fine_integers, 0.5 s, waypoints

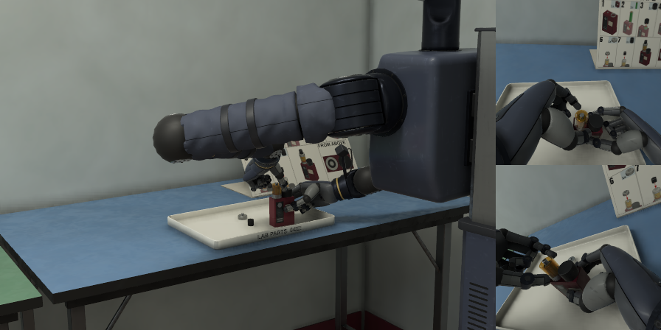R 519 -7 50, 20 88 -43, 97 -23 0, 23, tips 16 27 124, 24 65 126, 7 66 125, -10 43 56, -22 42 51. L 523 19 109, 7 -62 -78, -99 -11 0, 23, tips 15 -20 124, 15 -73 125, 6 -44 74, -10 -40 66, -21 -39 59. Base. Camera -810 1141 532, 77 -60 -21, -62 -79 -2
51919,-733,5045,-17265,-13688,-10911,2289,1603,2733,12422,2407,6492,12577,718,6553,12467,-984,4299,5597,-2180,4203,5064,52259,1943,10942,19461,-17363,6885,2301,1486,-2038,12440,1540,-7291,12542,631,-4387,7432,-1007,-4023,6574,-2097,-3933,5937,0,0,0

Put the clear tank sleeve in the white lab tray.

51926,-721,5073,-17266,-13691,-10915,807,2031,5843,11217,2138,4700,11972,576,5263,11963,-1008,4244,5580,-2111,4122,5130,52188,1905,11023,19461,-17366,6889,2313,1542,-2018,12438,1559,-7303,12541,625,-4407,7374,-1011,-4025,6561,-2073,-3940,5921,2,-1,0
